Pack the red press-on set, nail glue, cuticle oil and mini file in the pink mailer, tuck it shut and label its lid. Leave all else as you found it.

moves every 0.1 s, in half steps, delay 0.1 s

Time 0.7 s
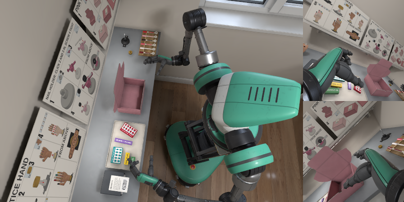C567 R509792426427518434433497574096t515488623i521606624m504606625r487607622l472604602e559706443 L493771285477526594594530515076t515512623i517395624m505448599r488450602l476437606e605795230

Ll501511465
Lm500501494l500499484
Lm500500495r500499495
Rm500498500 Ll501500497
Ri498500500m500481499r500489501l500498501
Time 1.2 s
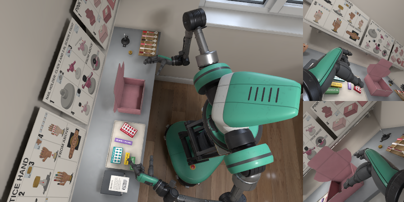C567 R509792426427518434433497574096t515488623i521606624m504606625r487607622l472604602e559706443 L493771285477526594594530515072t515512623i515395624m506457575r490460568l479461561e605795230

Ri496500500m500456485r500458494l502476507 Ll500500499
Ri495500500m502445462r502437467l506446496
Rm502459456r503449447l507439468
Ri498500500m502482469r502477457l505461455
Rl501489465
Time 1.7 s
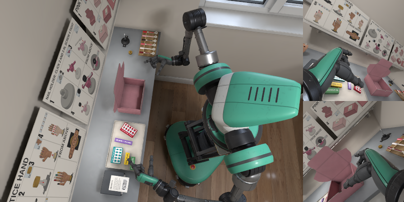C567 R509792426427518434433497574071t515488623i516604624m506545585r490540580l478541586e559706443 L493771285477526594594530515072t515512623i515395624m506457574r490460566l479461560e605795230

Rm500499494r500500496l500501484
Rm500500495r500500498
Rr500501495l501500497 B499497496
Rr500500498 B495491484
Rr500500498 B490483468
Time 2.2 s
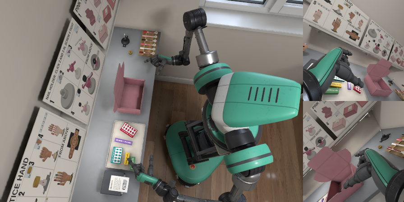C567 R510792427426518435433497575071t515488623i515605624m506543574r490540567l479539560e560706443 L492772286478526594594530514072t515512623i515395624m506457574r490460566l479461560e605795230

R503502508r500500499 B484475454
B480469443
B478465436
B477464432
B477464433
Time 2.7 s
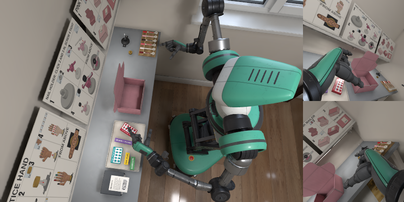C567 R536792462415518450449497586071t515488623i515605624m506543574r490540567l479539560e585706465 L492771327496527596595530496072t515512623i515395624m506457574r490460566l479461560e593796247

B479467439
B483472449
B488480462
B493488478
hold
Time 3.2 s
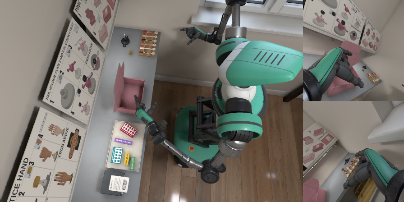C567 R568793489407517467466497594071t515488623i515606624m506543574r490540566l479539560e619706484 L500771365514527595593530478072t515512623i515395624m506457574r490460566l479461560e583796269

hold
hold
hold
hold
hold
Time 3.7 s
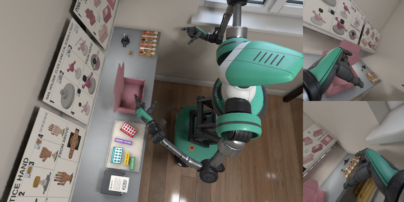C567 R568792489407518467466497594071t515488623i515606624m506543574r490540566l479539560e622706485 L499772365514526595593530478072t515512623i515395624m506457574r490460566l479461560e582796271

hold
hold
E507498
E528493
E561485
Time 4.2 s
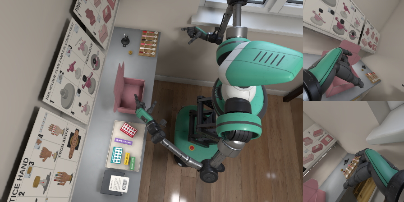C567 R568792489407518467466497594071t515488623i515606624m506543574r490540566l479539560e622706485 L499772365514526595593530478072t515512623i515395624m506457574r490460566l479461560e583796271

E595477
E619471
E626469
E616472
E589478
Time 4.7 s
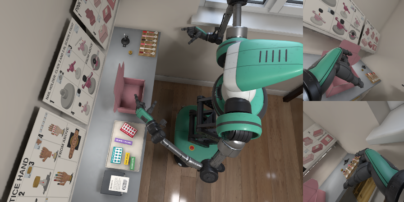C567 R568792489407518467466497594071t515488623i515606624m506543574r490540566l479539560e622706485 L499772365514526595593530478072t515512623i515395624m506457574r490460566l479461560e583796271

hold
hold
hold
hold
hold
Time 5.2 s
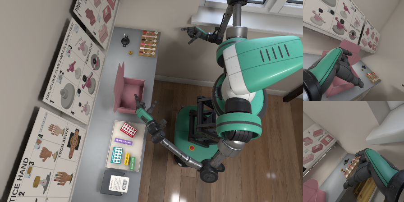C567 R568792489407518467466497594071t515488623i515606624m506543574r490540566l479539560e622706485 L499772365514526595593530478072t515512623i515395624m506457574r490460566l479461560e583796271

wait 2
R479516475496492496500t500504501i500497501 L493514488490488493500t500496501i500503501
R459532450490482493500t500509501i500491501 L483528477483474485500t500491501i500509501
R446540431488474491500t500511501i500489501 L476540467475462479500t500489501i500511501e514484473
R442538423491470489500t500513500i500488500 L472548462471456476500t500487500i500512500e516506499
R439536410491466489500t500512500i500487500 L468552458467452476500t500495501i500505501e511522523
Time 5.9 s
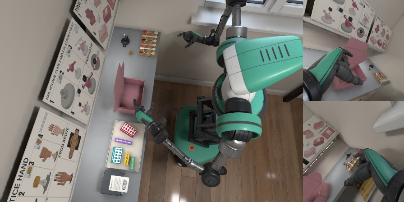C567 R561798480412519456456503590058t515496624i516596625m506543574r490540566l479539560e622710487 L496777361502536593598519490059t515504624i516404625m506457574r490460566l479461560e584792266

R437532402493464490500t500513500i500487500 L466552458467452474500t500484501i500516501m500500498r500500498l500499498e502528538
R436524394498460492500t500514500i500487500 L464552458468450472500t500498500i500502500m500500501r499500500l501500500e487524545
R436518388502456492500t500513500i500488500 L464552460466450472500t500486499i500512499m500500499r500500499l501500499
R440510386506454494500t500510500i500489500 L464554460465450474500t500505499i500495499m500500501r500500501l500500501
R442502389512454497500t500508500i500496500 L464554460465450474500t500504500
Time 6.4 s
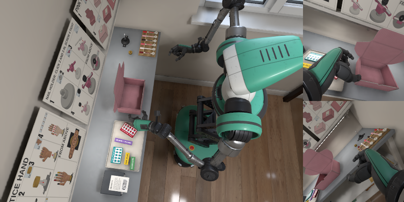C567 R545805453433522429429511570028t515516624i516577625m506543574r490540566l479539560e622719490 L486792349476564573595500531039t515491625i515416626m506457574r490460566l479461559e583798274

R446494391518454499500t500501500i500496500 L464556462466450472500t500507500
R448486397524454503500t500502500i499498500 L464558464466450472500
R451480409530456506500t500503499i500496499 L466568470468450472500
R452476421536460508500t501514497i501486497m500500498r500500497l500501498 L471576476468454472500
R451468437539464510500t500502500i500498500m500500501r500500499l500501500 L485574487473464478500
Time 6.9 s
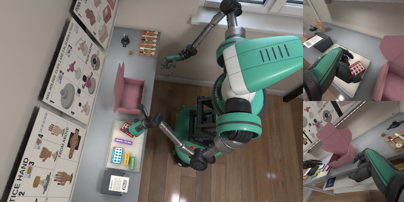C567 R531804425466536413407501537018t515523624i515570625m506543574r490540566l479539560e623733492 L475808337468587537571496571045t515494625i515412625m506457574r490460566l478461560e571799288

R451464453541470512500t501509498i501491498m500500499r500501498l500501499 L494562498481474485500
R450460471545478515500t499494502i499507502m500500502r500500501l500500501 L500538502
R449456487545484517500r500500501 L502512502496496498500
R448450507545490517500 L502502500
R447446521545496515500t500497500
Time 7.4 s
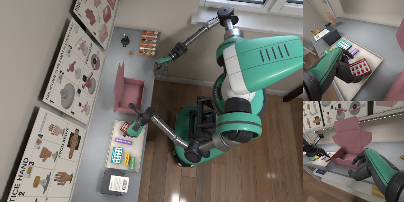C567 R519796415481565426402482509013t515527624i515567625m506543574r490540566l478539559e622750491 L473821335472594518555500584045t515495625i515412625m506457574r490460566l478461560e567798297

R450444535543504512500 L500500500
R455442544541508512500
R463440554537512510500
R471442558534516508500
R478444565530520506500
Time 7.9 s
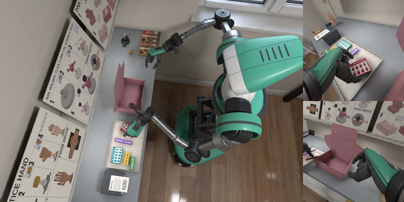C567 R506782426472585456405470503017t515524624i515569626m506543575r490540566l478539560e616754490 L473821335472594518555500584045t515495625i515412625m506457574r490460566l478461560e567798297

R484446565526520503500
R490450564522520503500
R497456562518522501500
R503460556514520499500
R505466550512518499500
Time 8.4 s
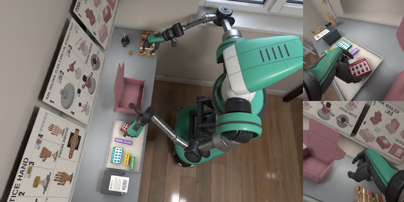C567 R502769444463591482407465513017t515524624i515569626m506543575r490540566l478539560e616748491 L473821335472594518555500584045t515495625i515412625m506457574r490460566l478461560e567798297

R504482530
R501494510502504500500
hold
hold
L500500500
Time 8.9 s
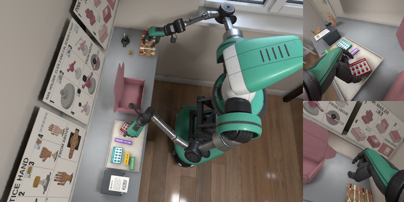C567 R503765451463592490408465519017t515524624i515569626m506543575r490540566l478539560e618744492 L473821335472594518555500584045t515495625i515412625m506457574r490460566l478461560e567798297

R502498500 L500502500
L500506500
L500510500
L500510502
L498510502
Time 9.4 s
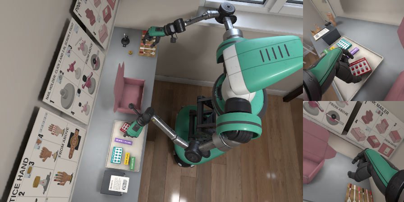C567 R503765451463592490408465519017t515524624i515569626m506543575r490540566l478539560e618743492 L473823335472594518555500584045t515495625i515412625m506457574r490460566l478461560e567799297

L498508502500498500500
L500508500e498498496
L500508500
L500510498
L500510500
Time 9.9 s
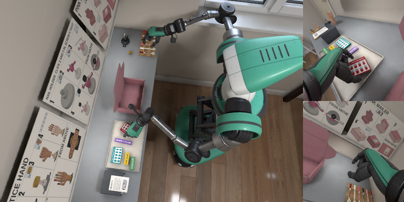C567 R503765451463592490408465519017t515524624i515569626m506543575r490540566l478539560e618743492 L473825335472594518554500584045t515495625i515412625m506457574r490460566l478461560e567798297

L500510500
L500508500
L502508500
L500500500
Li499500500
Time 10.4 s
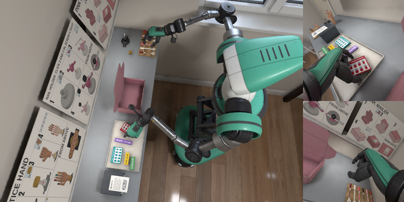C567 R504764451463592490408465519017t515524624i515569626m506543575r490540566l478539560e618743492 L473826335472594518554500584045t516494625i516412625m506457574r490460566l478461560e567799297

hold
hold
L502500500
hold
Lt500496499i500506500
Lt500491500
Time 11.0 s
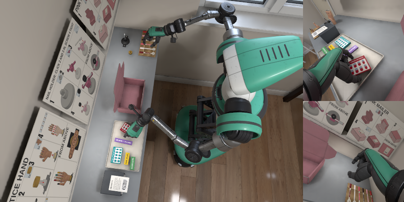C567 R503765451463592490408465519017t515524624i515569626m506543575r490540566l478539560e618743492 L473826335472594518554500584045t515495625i515412625m506457574r490460566l478461560e567799297

Lt499496500i500506500
Lt500495500i500505500
Li500504500
Lt499500500i500502500
Lt500497500i501506500m500500499r500500499l501500499
Lt500492500i501510500m500500497r500500497l501500497
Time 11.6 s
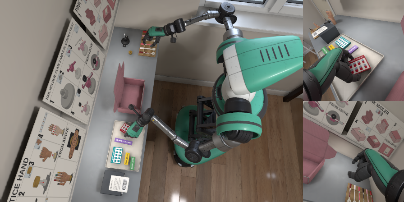C567 R503765451463592490408465519017t515524624i515569626m506543575r490540566l478539560e618743492 L473826335472594518554500584036t515489624i515418625m506457574r490460566l478461560e567799297

L500496500t501489499i501512499
L500486500m500500497r500500497l501500497
L500468500t501487499i501512499m500500497r500500497l501500498
L500444502m500500497l500500498
L500436502m500500497r500500497l500500498
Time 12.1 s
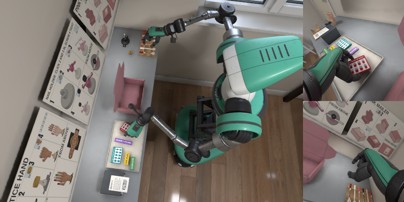C567 R503765451463592490408465519017t515524624i515569626m506543575r490540566l478539560e618743492 L473822335472594518554500584035t515488624i515420625m506457569r490460562l479461556e567798297

L500448500
L500470500m500500497r500499497l500499498
L500488500
Lm500500497r500499498l500499498
hold
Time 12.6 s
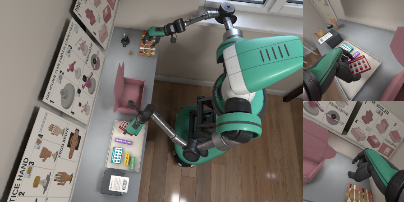C567 R503765451463592490408465519017t515524624i515569626m506543575r490540566l478539560e618743492 L473813336472594518554500584034t515488625i515420625m506457565r490459558l479460553e564797298

Lm500499498r499499498
L500490506500506500500
L499468520500518500500m500499499r500499499l500499499
L498450544500532500500
L500440570502546500500e474482503
L503450594502556500500e473482511
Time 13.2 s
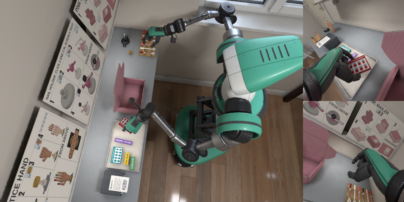C567 R503765451463592490408465519017t515524624i515569626m506543575r490540566l478539560e618743492 L473807340475594521564500577035t515488625i515420626m506455563r490458556l478458551e562795298

L506472609500558500500e479486521
L507490619500556500500e482490531
L507498621502556500500e478484527
L507500621504556500500e469474520
L509498621504556500500e461462516
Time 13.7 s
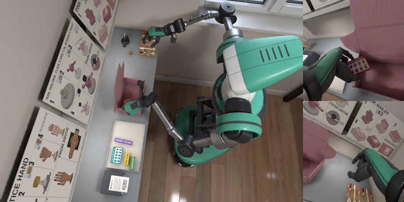C567 R503765451463592490408465519017t515524624i515569626m506543575r490540566l478539560e618743492 L475800369488595530593500536035t515488625i515420626m506455563r490458556l478458551e555791304

L509502619502554500500e463462524
L508512613502550500500e474472539
L507532593502542500500e490488539
L505556556502526500500e505504524
L503576524502512500500
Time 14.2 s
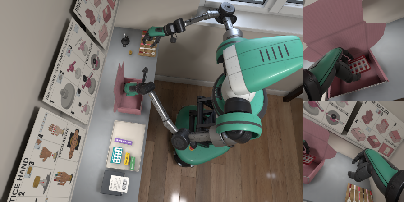C567 R503765451463592490408465519017t515524624i515569626m506543575r490540566l478539560e618743492 L478804398504595532600499491035t515488625i515420626m506455563r490458556l478458551e548783312

L502586508
L500582500
L500572498
L500552500t501493499i500507499
L500524500t500499500i500501500
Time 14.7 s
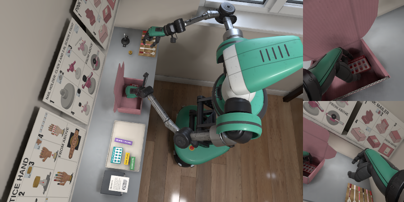C567 R503765451463592490408465519017t515524624i515569626m506543575r490540566l478539560e618743492 L479824401506595532599499485035t515488625i515420626m506455563r490458556l478458551e552788314

Lt500501500i500499500
Lt500501500i501498500
Lt500502500i500498500
Lt500503500i500498500
Lt500505500i500495500m500501504r500501502l500501501
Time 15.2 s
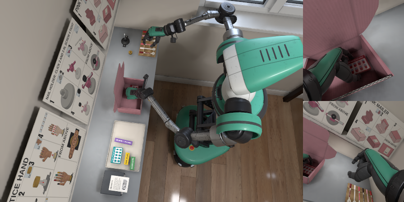C567 R503765451463592490408465519017t515524624i515569626m506543575r490540566l478539560e618743492 L479827401505594532599499485038t515490624i516417625m506455563r490458556l478458551e553789314

Lm500501506r500502506l501502505
Li500497500m500500507l500501504
Lm500500506l500501503
Lm500500505r500500502l500500502
Lm500500504r500500502
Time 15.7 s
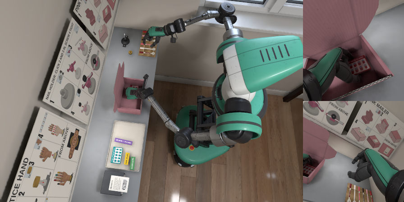C567 R503765451463592490408465519017t515524624i515569626m506543575r490540566l478539560e618743492 L479827401505594532599499485045t516495624i515412625m506456570r490460562l478460555e553789314

Lr500500502l500500502
Lm500500501r500500502
Lr500500502l500500502
L502486500
L502456500l501501502
L500422498
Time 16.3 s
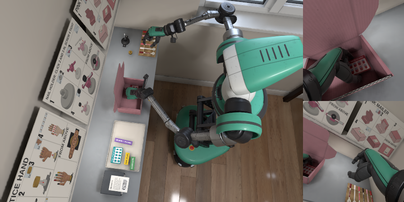C567 R503765451463592490408465519017t515524624i515569626m506543575r490540566l478539560e618743492 L479826401505594532599499485045t516495624i515412625m506456574r490460565l478460558e553789314

L500392496e472470492
L499392474496502500500t500496500i500505500
L496424432488502501500t500490500i500510500
L494462393482500501500t500489500i500512500
L493490375478500501500t499489500i499512500
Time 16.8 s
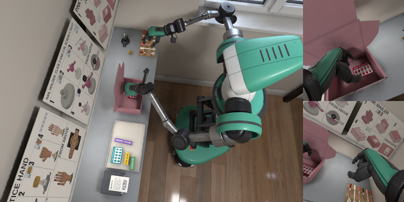C567 R503765451463592490408465519017t515524624i515569626m506543575r490540566l478539560e618743492 L478803395504596529599500485039t516491625i515417626m506456574r490460566l479461560e548783309

L493504371478500501500t499491500i499510500
L491510369478502503500t500491500i500505500
L491510369476502503500t500501500i500503500e517488415
L493510371476500503500t501496499i501509498m500500499r500500499l500500499e519482419
L493508371478500503500t500497500i500502500m500500501r500500501l500499500
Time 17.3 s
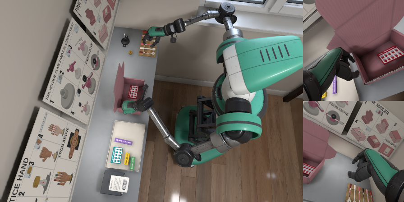C567 R503765451463592490408465519017t515524624i515569626m506543575r490540566l478539560e618743492 L476804361502599510599500485019t515477625i515430626m506456574r490460566l479461560e550782288

L493508371478500503500t500496499i500503499m500500501r499500500
L493510371478500503500t499500500i500497500m500500501r500500501l500500501
L493510373478500503500t500499500i500498500
L493510371478500501500
L493508371476500503500t500499500e531468440
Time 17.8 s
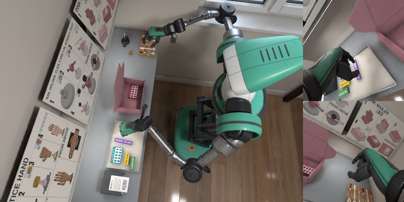C567 R503765451463592490408465519017t515524624i515569626m506543575r490540566l478539560e618743492 L473806326498599490599500485016t515475624i516432625m506457574r490460566l479461560e558777269

L491516375476500503500e533468446
L492532385478498503500
L495548410482498503500
L499558452486500503500
L499552484492500502500
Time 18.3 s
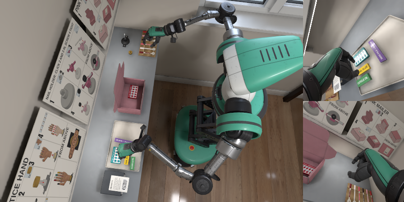C567 R503764451463592490408465519017t515524624i515569626m506543575r490540566l478539560e618743492 L471813295496596471599500486015t515474624i516432625m506457574r490460566l479461560e566771257

L500528498
L500506500
hold
hold
hold
L502512502
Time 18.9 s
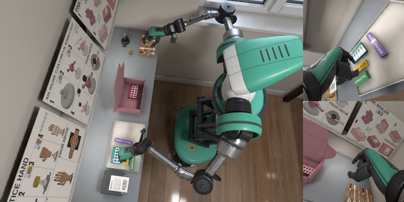C567 R503764451463592490408465519017t515524624i515569626m506543575r490540566l478539560e618743492 L470820293495594467599500486015t515474624i516432625m506457574r490460566l479461560e567773257

L502524502
L502530502
L500526502
L500520500
L500514500
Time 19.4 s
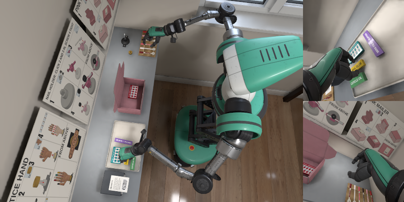C567 R503765451463592490408465519017t515524624i515569626m506543575r490540566l478539560e618743492 L471825294496594468599500486015t515474624i516432625m506457574r490460566l479461560e568774258

hold
hold
hold
Lt500496500i500503500
hold
Lt500496500i500504500
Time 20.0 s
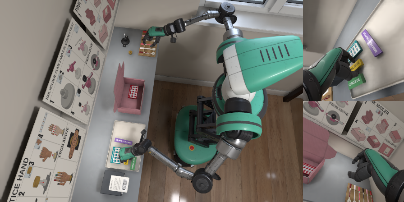C567 R503765451463592490408465519017t515524624i515569626m506543575r490540566l478539560e618743492 L471827294495594468599500486014t515474624i515432625m506457574r490460566l479461560e568775258

Lt500497500i500504500
Lt500501500i500502500
Lt500497499i500503499m500500499r500500499l500500499
Lt501493498i501507498m500500497r500500497l500500497
Lt501489497i501510497l501500497
L500494500m500500497r500500497
L500486500t501493499i501506499m500500497r500500497l501499497
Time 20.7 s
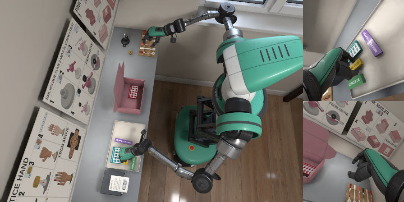C567 R503765451463592490408465519017t515524624i515569626m506543575r490540566l478539560e618743492 L471827294495594468599500486009t515470624i515435625m506456572r491460564l479461558e568775258

L500466500t500497499i500503499m500500497
L500442500500502500500m500500497r500500497l500500498
L500436498m500500497r499499498l500499498
L500450500
L502472500
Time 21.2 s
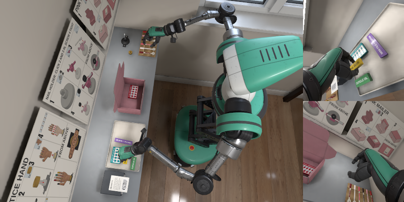C567 R503764451463592490408465519017t515524624i515569626m506543575r490540566l478539560e618743492 L471817293495594468599500485010t515470624i515435625m506456567r490460560l479460554e567772257

hold
hold
hold
L500492528
L503486558
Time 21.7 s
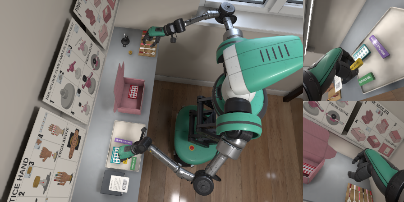C567 R503765451463592490408465519017t515524624i515569626m506543575r490540566l478539560e618743492 L471813293495594468599500485010t515470624i515435625m506456566r490459559l479459554e567771256

L507478591t500495499i501504499r500499500e464514538
L508474609t500496500
L507470619
L509470623
L509470623500500498500
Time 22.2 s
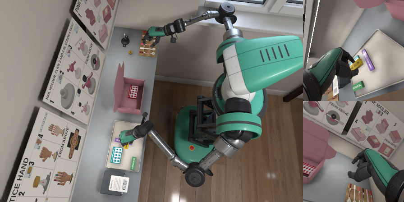C567 R503765451463592490408465519017t515524624i515569626m506543575r490540566l478539560e618743492 L473808316495594468599500485010t515470624i516435625m506456566r490459559l479459554e558775267

L509472621
L509476623
L509482623e459496592
L509490625e465492594
L509498623e472492599
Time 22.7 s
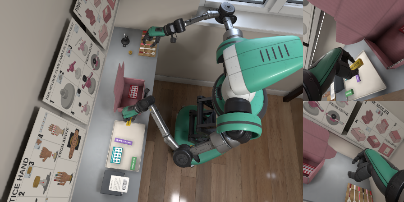C567 R503765451463592490408465519017t515524624i515569626m506543575r490540566l478539560e618743492 L476801349496594468599500486010t515470624i516435625m506456566r490459559l479459554e546777291

L509506621e482492599
L510518611
L508544579t500494498i500505499
L504570542t501492498i501506499m500499499r500499499l500500499
L501584514t501492498i501507499m500499498r500499498
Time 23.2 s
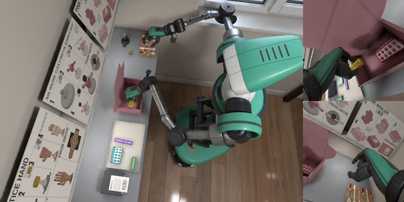C567 R503765451463592490408465519017t515524624i515569626m506543575r490540566l478539560e618743492 L478805378496594467599500486009t515470624i515435625m506456566r490459559l479459554e543776315

L502586502t501491498i502509498m500499498l500499498
L500576498t501490497i501510497m500499498r500499498
L500562498t501493498i501508498m500500499
L502536500500500500500t500498499i500502499m500501500r500500501l500501501
Lt500501500i500499500m500501501l500501501
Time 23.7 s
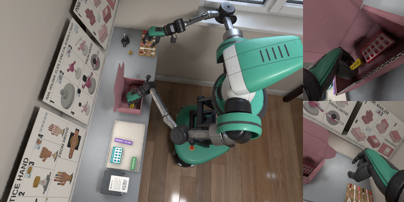C567 R503765451463592490408465519017t515524624i515569626m506543575r490540566l478539560e618743492 L478825379495594467599500485009t515469624i516435625m506455564r490457557l478458551e547782317

Lt500501500i500498500m500500501
L500500498t500502500i500497500
Lt500502500i500497500
Lt500503500i500495501
Li500495501
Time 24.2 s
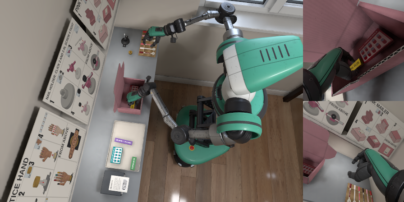C567 R503765451463592490408465519017t515524624i515569626m506543575r490540566l478539560e618743492 L478827380495594467599500485013t515473624i516432625m506455565r490458558l478459552e548782317

Li500495501
hold
Li500497500
Li500497500
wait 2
L500470500e490488493
L502436500
L502400498500502500500t500502500i500502500m500501503r500500502l501501502
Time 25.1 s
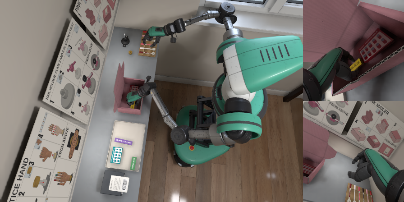C567 R503765451463592490408465519017t515524624i515569626m506543575r490540566l478539560e618743492 L478825379495594467599500485018t515474624i516427625m506455565r490458558l478459552e547782316

L501388488t500504500i499500500m500501506l501501504
L501408448500500500500t500504500m500501507r500503504l500501503
L503446406m500500506r500502504l500500503e497496420
L503482378500496498500m500500502r500501504l500500503e512506397
L501502370m500500502r500499503l500500502e524510393
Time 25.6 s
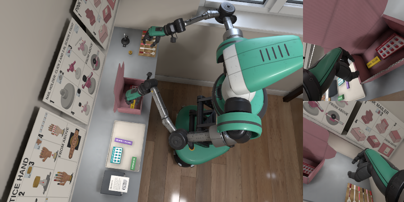C567 R503765451463592490408465519017t515524624i515569626m506543575r490540566l478539560e618743492 L479803370495595468599500485021t515478624i515427625m506457572r490460562l478460556e543777307

L503512368r500500502l500500502e536508392
L505512370500498500500e542502394
L505508370500496500500
L503510370r500500501l501501501
L503510370500498500500
